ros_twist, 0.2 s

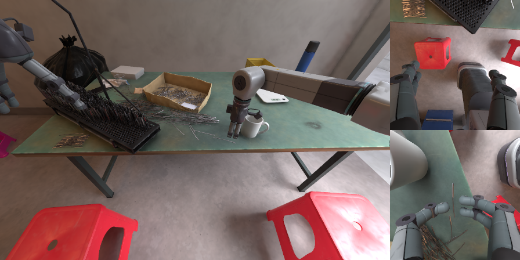R 741 -190 62, 0 0 -100, -93 36 0, 16, tips 0 -18 130, 12 15 130, -12 15 131. L 577 311 318, 0 0 -100, 0 -100 0, 126, tips 0 75 145, 12 -74 147, -12 -74 147. Camera 307 -3 487, 73 -4 -68, -4 -100 2

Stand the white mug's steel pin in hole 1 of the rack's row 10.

right_twist: {linear: {x: 0.000, y: -0.024, z: -0.111}, angular: {x: 0.02, y: 0.01, z: -0.01}}
right_gripper: {position: 0.015}
right_thumb: {thumb_x: 0.000, thumb_y: 0.005, thumb_z: -0.001}
right_index: {index_x: 0.000, index_y: 0.000, index_z: 0.000}
right_middle: {middle_x: 0.000, middle_y: 0.000, middle_z: 0.000}
left_twist: {linear: {x: 0.000, y: -0.002, z: 0.000}, angular: {x: 0.00, y: 0.00, z: 0.00}}
left_gripper: {position: 0.126}
left_thumb: {thumb_x: 0.000, thumb_y: 0.000, thumb_z: 0.000}
left_index: {index_x: 0.000, index_y: 0.000, index_z: 0.000}
left_middle: {middle_x: 0.000, middle_y: 0.000, middle_z: 0.000}
